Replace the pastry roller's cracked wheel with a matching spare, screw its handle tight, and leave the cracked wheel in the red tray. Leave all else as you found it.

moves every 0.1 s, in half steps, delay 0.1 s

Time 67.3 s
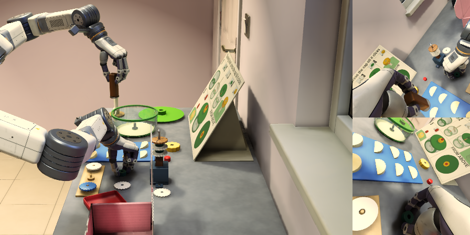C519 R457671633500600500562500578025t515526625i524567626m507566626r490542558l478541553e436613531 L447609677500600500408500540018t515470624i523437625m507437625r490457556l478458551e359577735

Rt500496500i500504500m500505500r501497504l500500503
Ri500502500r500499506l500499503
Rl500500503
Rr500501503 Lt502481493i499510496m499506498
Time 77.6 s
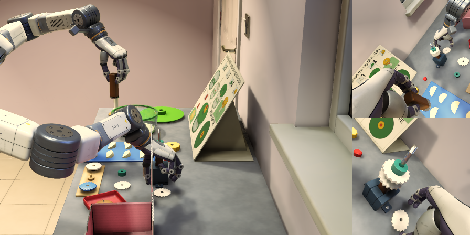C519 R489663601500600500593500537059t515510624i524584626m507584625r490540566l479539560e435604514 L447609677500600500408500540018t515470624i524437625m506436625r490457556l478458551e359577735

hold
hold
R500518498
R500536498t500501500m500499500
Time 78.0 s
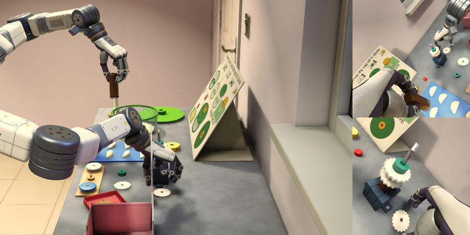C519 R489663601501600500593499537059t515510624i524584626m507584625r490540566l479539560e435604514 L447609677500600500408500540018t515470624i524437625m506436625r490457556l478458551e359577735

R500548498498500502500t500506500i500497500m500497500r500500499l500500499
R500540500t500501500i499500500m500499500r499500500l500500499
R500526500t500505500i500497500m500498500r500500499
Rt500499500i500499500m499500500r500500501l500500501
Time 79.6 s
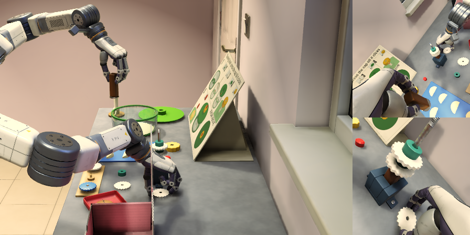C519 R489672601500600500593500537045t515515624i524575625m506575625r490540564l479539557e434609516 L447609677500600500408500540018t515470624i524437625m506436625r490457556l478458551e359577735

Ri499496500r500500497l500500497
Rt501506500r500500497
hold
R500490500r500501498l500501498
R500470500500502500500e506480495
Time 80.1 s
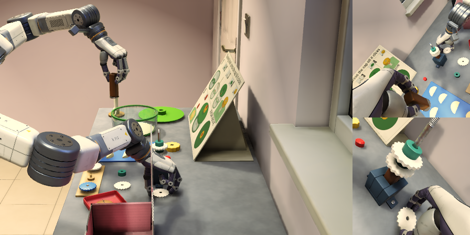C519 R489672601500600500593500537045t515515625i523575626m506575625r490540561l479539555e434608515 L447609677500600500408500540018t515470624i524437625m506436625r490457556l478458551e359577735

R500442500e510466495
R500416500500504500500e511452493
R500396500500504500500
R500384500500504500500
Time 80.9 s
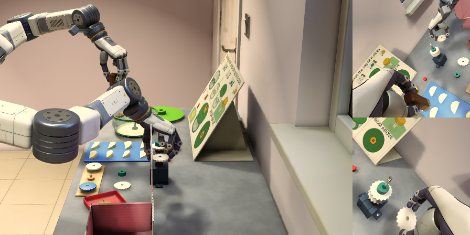C519 R489637601500600500595500533045t515515625i523575626m506575625r490541559l479540554e438589514 L447609677500600500408500540018t515470624i524437625m506436625r490457556l478458551e359577735

R489424575
R489448593500504500500
R490474587
R492498569500504500500
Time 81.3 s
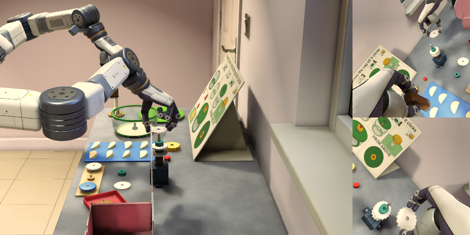C519 R487624615500600500595500530045t515515625i523575626m506575625r490542559l478540554e441584529 L447609677500600500408500540018t515470624i524437625m506436625r490457556l478458551e359577735

R496512541
R498510518500502500500
hold
hold
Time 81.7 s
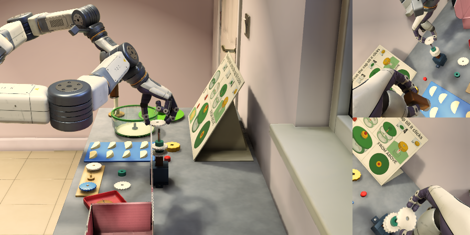C519 R486625622500600500596500529045t515515625i523575626m506575625r490542559l478540554e441584534 L447609677500600500408500540018t515470624i524437625m506436625r490457556l478458551e359577735

hold
R502508502e500498500
R506516501e500502502
R506520501e500504502
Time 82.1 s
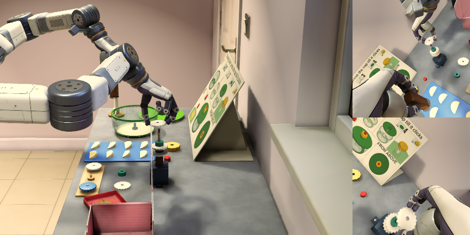C519 R487626622500600500596500529045t515515625i523575626m506575625r490542559l478540554e441584534 L447609677500600500408500539018t515470624i524437625m506436625r490457556l478458551e359577735

R504514502
R500510500
R500508500
R500510500 Lt503482494
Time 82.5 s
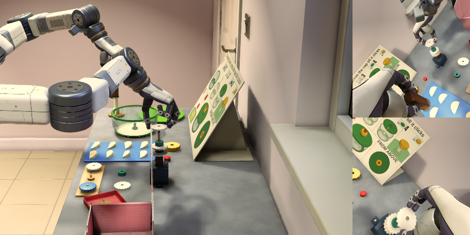C519 R487628623500600500596500529045t515515625i523575626m506575625r490542559l478540554e441585534 L447609677500600500408500539018t515470624i524437625m506436625r490457556l478458551e359577735

R500510500
hold
hold
hold
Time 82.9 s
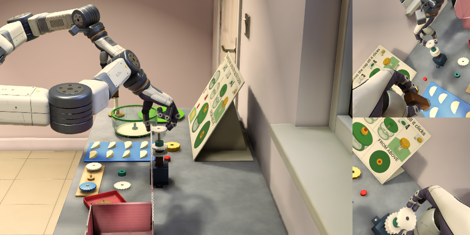C519 R487630623500600500596500529045t515515625i523575626m506575625r490542559l478540554e441586534 L447609677500600500408500540018t515470624i524437625m506437625r490457556l478458551e359577735

R500516500
R500534500
R500548500
R500544500t500505500i500498500m500498500
R500528500t500502500i500499500m500499500
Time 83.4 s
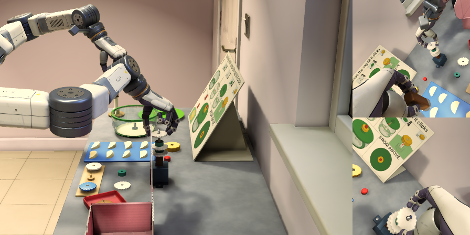C519 R487636623500600500596500529045t515515625i523575626m506575625r490542559l478540554e441590534 L447609677500600500408500540018t515470624i524437625m506437625r490457556l478458551e359577735

Rt500499500i500501500m500501500
Rt500497500i500503500m500503500
Rt500495500i500505500m500505500
R500502500t500494500i500508500m500508500r500499503l500500502
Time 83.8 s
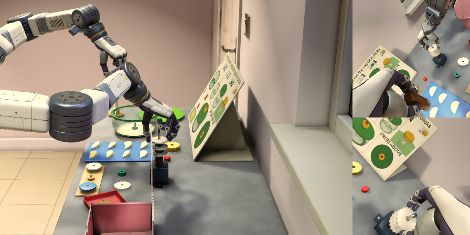C519 R487638623500600500596500529049t515513625i524577626m506577625r490542559l478540554e441591534 L447609677500600500408500540018t515470624i524437625m506437625r490457556l478458551e359577735

Rt500497500i500506500m500506500r500499505l500500503
Rt500500499l500500503
Rt500501500r500500504l500500503
hold
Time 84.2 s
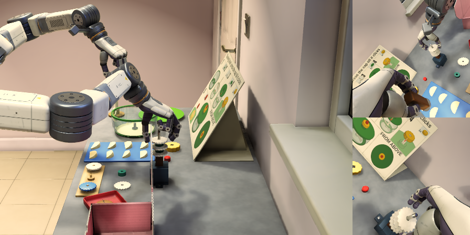C519 R487639623500600500596500529059t515510624i524583626m507583625r490541563l478540557e441591534 L447609677500600500408500540018t515470624i524437625m506437625r490457556l478458551e359577735

hold
R500480500500486500500r500500501l501500501
R498460500500470500500t500505500i500495500m500494500l501499502
R494434501500460500500t500511500i500489500m500489500
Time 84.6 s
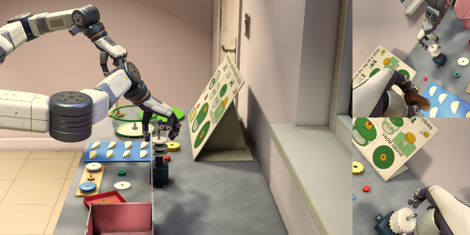C519 R487635623500600500593500537057t515510625i524583626m507582625r490541566l479540559e441590533 L447609678500600500408500540018t515470624i524437625m506437625r490457556l478458551e359577735

R482430504500458500500m500493500e500466474
R451452517500458500500t500504500i500495500m500495500e500472482
R420492527500458500500i500499500m500499500
R401526533500458500500t501503499i500496499m500496499r500500499l500500499
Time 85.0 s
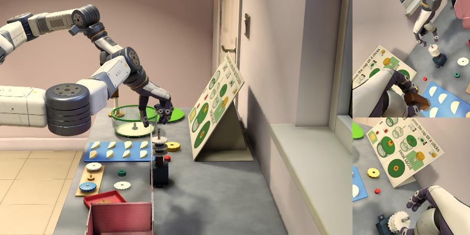C519 R479627625500600500579500561040t515519625i524574626m506574625r490541566l479539560e441585529 L447609677500600500408500539018t515470624i524437625m506437625r490457556l478458551e360578735

R399538533500460500500t500503500i500499500m500498500r500499500l501500500
R402552531500468502500t500504499i500497499m500498499r500500499l500500499
R412560528500476502500t500501500i500501500m500501500r500500501l500500501
R438580522e495544511
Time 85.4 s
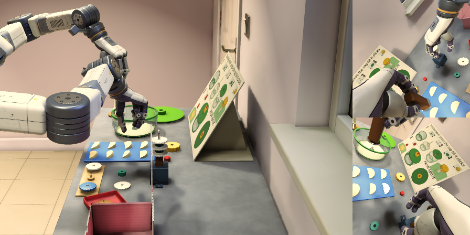C519 R461636631500600500564500577034t515522624i524571625m506572625r490540565l479539559e441592529 L447609677500600500408500540018t515470624i524437625m506437625r490457556l478458551e360578735

R465596513t500499500e493550507
R486604505e490554503
R496600500l501500500e488558501
R502578498e490544501
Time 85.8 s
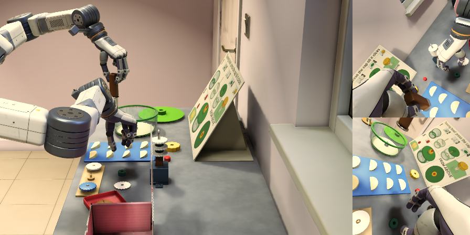C519 R456654633500600500562500578036t515521624i524572625m507573625r490540566l479539560e439601530 L447609677500600500408500540018t515470624i524437625m506437625r490457556l478458551e359577735

R500560498e492532501
R500534500
hold
hold
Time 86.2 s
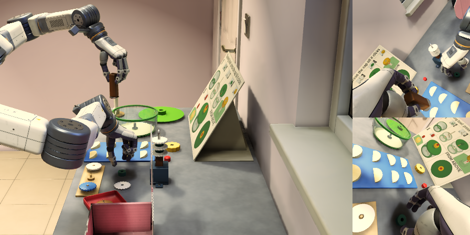C519 R456662633500600500562500578036t515521624i524572625m507573625r490540566l479539560e438606530 L447609677500600500408500539018t515470624i524437625m506437625r490457556l478458551e359577735

hold
R500520498
R502538498t500503500i500497500m500496500
R502552498t500504500i500498500m500499500r500500499l500500499
R502544500t500503500i500497500m500497500 Lt501482494
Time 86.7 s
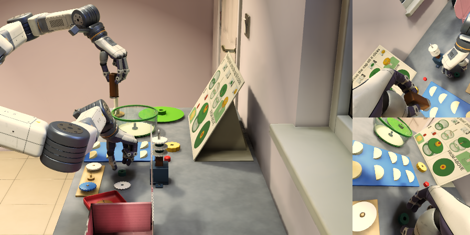C519 R456668633500600500563500578032t515523624i524570625m506570625r490540566l479539560e437609530 L447609677500600500408500540018t515470624i524437625m506437625r490457556l478458551e359577735

R500528500t500503500i500499500
Rt500499500i500501500m500501500
Rt500504500i500498500m500499500
Ri500496500m500496500
hold
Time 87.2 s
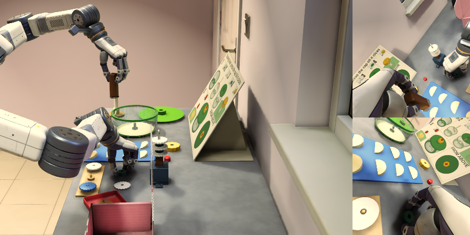C519 R456671633500600500562500578028t515526624i524569625m506570625r490540566l479539559e436611531 L447609677500600500408500540018t515470624i524437625m506436625r490457556l478458551e359577735

Rt500504500i500496500m500496500
Ri500496500m500496500
Rt500501500i500495500m500496500
Ri500499500m499500500
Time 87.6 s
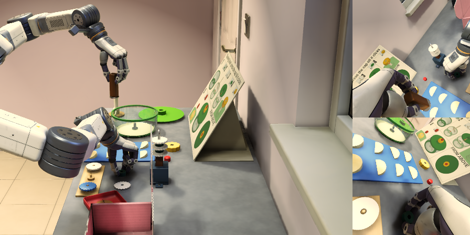C519 R456671633500600500562500578020t515529625i524564626m506565625r490540566l479539559e436611531 L447609677500600500408500540018t515470624i524437625m506436625r490457556l478458551e359577735

Rt500506498i499499499m500499499r500500499l500500499
Rt501509498i499499499m500499499r500500497l500500497
Ri499497499m500497499
Rt501506499i500496499m500496499r500500497
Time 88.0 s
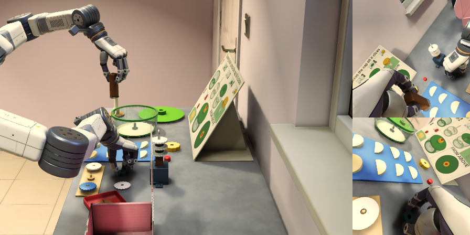C519 R456671633500600500562500578019t515531624i523565625m506565625r490540563l478539557e436611531 L447609677500600500408500540018t515470624i524437625m506436625r490457556l478458551e359577735

Rr500500497l501501498
Rl501501498
Rm500497499r500500497l501501498
Rt500507498r500501497l500500498
R498490500
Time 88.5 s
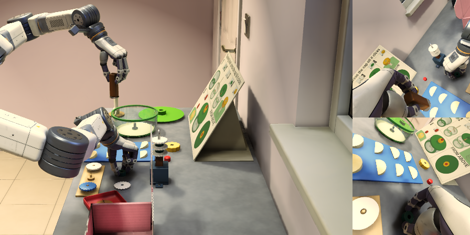C519 R456671633500600500563500578019t516530624i524564625m506564625r490540560l479540554e436611531 L447609677500600500408500540018t515470624i524437625m506436625r490457556l478458551e359577735

R500470500l500501498
R500442500e512462495
R502414500500504500500r500501499
R502396500500512500500
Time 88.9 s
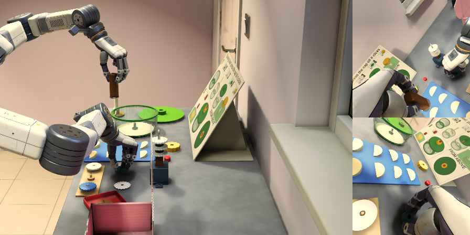C519 R456664633500600500563500578019t515530624i524564625m506565625r490541558l479541552e438605530 L447609677500600500408500540018t515470624i524437625m506436625r490457556l478458551e359577735

R506386497500524500500
R521388492500532500500
R549400483500534500500e511442505
R574414475500534500500e508444501
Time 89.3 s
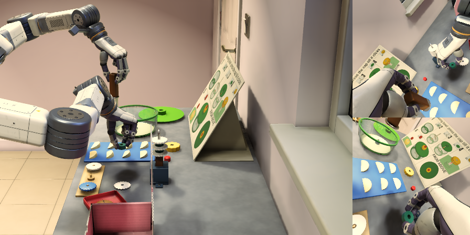C519 R459643632500600500574500567019t515530624i524564625m506565625r490542557l479541552e440595531 L447609677500600500408500540018t515470624i524437625m506436625r490457556l478458551e359577735

R590424470500534500500
R593434467500536500500
R594440469500536500500
R580456475500534500500
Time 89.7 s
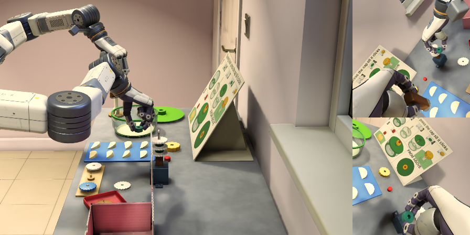C519 R475629626500600500588500548019t515530624i524564625m506565625r490542557l479541552e441587531 L447609677500600500408500540018t515470624i524437625m506436625r490457556l478458551e359577735

R560478480500534500500
R537496487500528500500
R519502492 Lt503482494i498511496m500508496
hold
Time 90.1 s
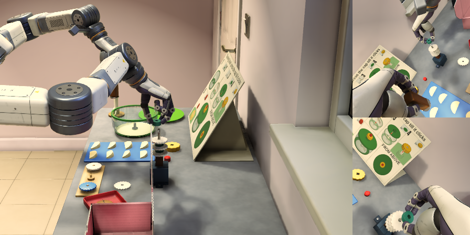C519 R486625622500600501596500530019t515530624i524564625m506565625r490542557l479541552e441586534 L447609677500600500408500539018t515470624i524437625m506436625r490457556l478458551e359577735

R500500500
hold
hold
R500506502
R500512502e500500502
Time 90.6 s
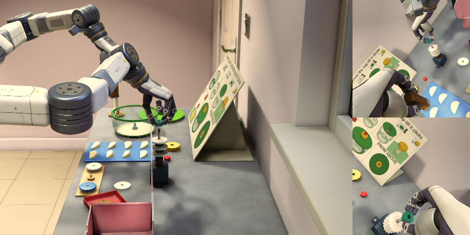C519 R486625622500600500596500529019t515530624i524564625m506565625r490542557l479541552e441586534 L447609677500600500408500540018t515470624i523437625m507437624r490457556l478458551e359577735

R500516502498502500500e501498506
R500512500
R500510500
R500508500
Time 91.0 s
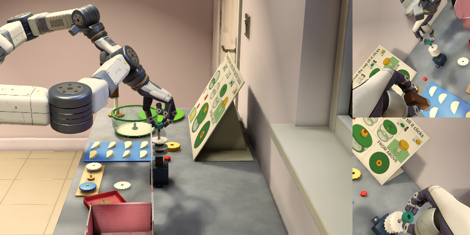C519 R486627623500600500596500528019t515530624i524564625m506565625r490542557l479541552e441586535 L447609677500600500408500540018t515470624i523437625m507437624r490457556l478458551e359577735

R500510500
R500510500
hold
hold
